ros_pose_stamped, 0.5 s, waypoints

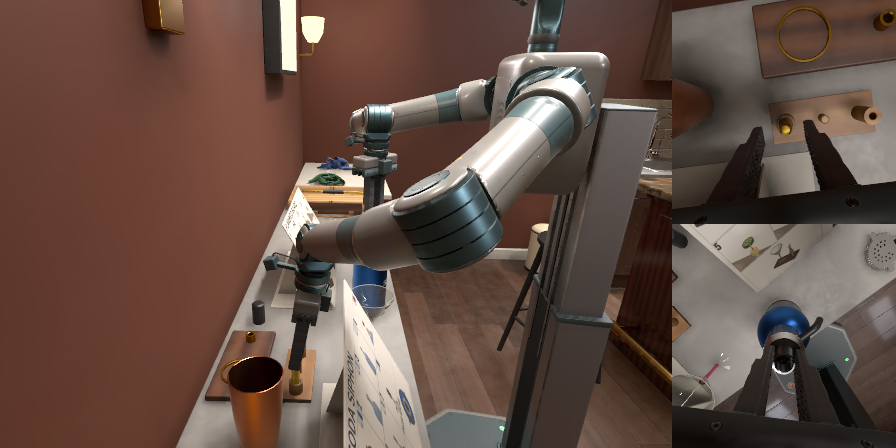R 418 -6 297, 0 0 -100, -59 -81 0, 24. L 527 383 105, 17 3 -98, 18 -98 0, 48. Base. Camera 320 1069 652, 17 -93 -34, -98 -19 2
right_pose: {position: {x: 0.4181, y: -0.0060, z: 0.2965}, orientation: {x: -0.951, y: 0.308, z: 0.000, w: 0.000}}
right_gripper: {position: 0.0239}
left_pose: {position: {x: 0.5270, y: 0.3825, z: 0.1047}, orientation: {x: -0.992, y: -0.090, z: -0.088, w: 0.008}}
left_gripper: {position: 0.0476}
base: {forward: 0.0000, left: 0.0000, turn_left: 0.000}

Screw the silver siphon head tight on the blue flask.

right_pose: {position: {x: 0.4173, y: -0.0059, z: 0.2957}, orientation: {x: -0.952, y: 0.305, z: 0.001, w: 0.000}}
right_gripper: {position: 0.0359}
left_pose: {position: {x: 0.5268, y: 0.3824, z: 0.1047}, orientation: {x: -0.992, y: -0.090, z: -0.088, w: 0.009}}
base: {forward: 0.0000, left: 0.0001, turn_left: 0.000}
